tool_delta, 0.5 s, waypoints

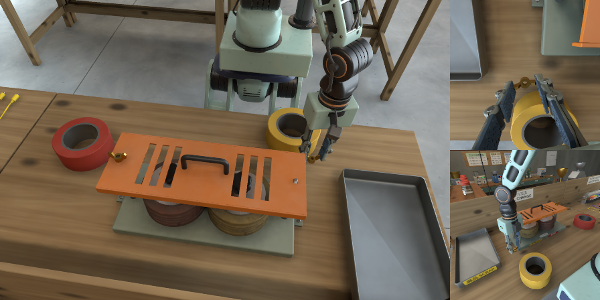R 231 631 505, 0 100 0, -99 0 -13, 38. Base. Camera 729, 1 77 63, 100 -1 0

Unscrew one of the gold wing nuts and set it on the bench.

R497497562500501500489 B500500500
